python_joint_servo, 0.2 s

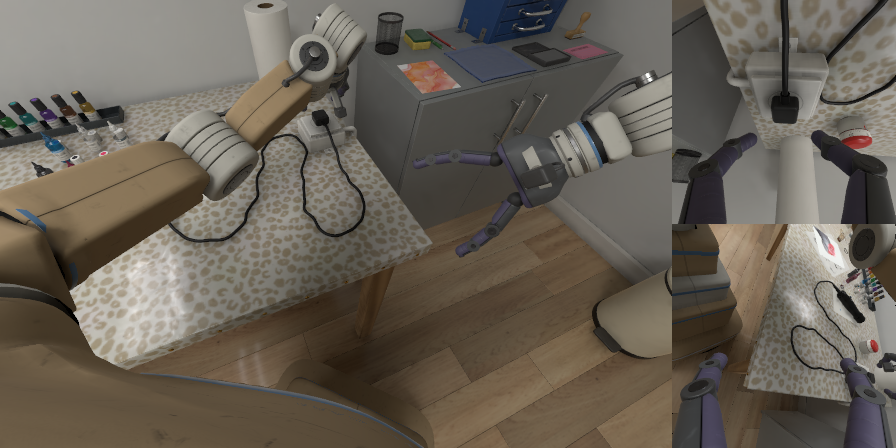R joints 90 19 -68 75 -78 25 88, 422 -16 147, -20 68 -70, 51 69 52, 126, tips 0 -74 146, 0 74 147. L joints 69 6 -32 51 4 -89 -29, 674 309 108, 47 40 -79, -73 68 -8, 62, tips 0 40 146, 0 -39 147. Torso joints 365. Camera 107 28 474, 55 23 -81, 39 -92 0
right.servo_j([1.564, 0.327, -1.186, 1.308, -1.365, 0.432, 1.530])
right.gripper.move(0.126)
right.move_thumb(0.000, -0.074, 0.146)
right.move_index(0.000, 0.074, 0.147)
left.servo_j([1.212, 0.098, -0.563, 0.897, 0.078, -1.555, -0.512])
left.gripper.move(0.062)
left.move_thumb(0.000, 0.040, 0.146)
left.move_index(0.000, -0.039, 0.147)
torso.move(0.365)

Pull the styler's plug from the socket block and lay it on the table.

right.servo_j([1.566, 0.326, -1.188, 1.304, -1.365, 0.434, 1.527])
right.move_thumb(0.000, -0.075, 0.146)
right.move_index(0.000, 0.075, 0.147)
left.servo_j([1.209, 0.091, -0.556, 0.864, 0.067, -1.529, -0.520])
left.gripper.move(0.053)
left.move_thumb(0.000, 0.035, 0.146)
left.move_index(0.000, -0.034, 0.147)
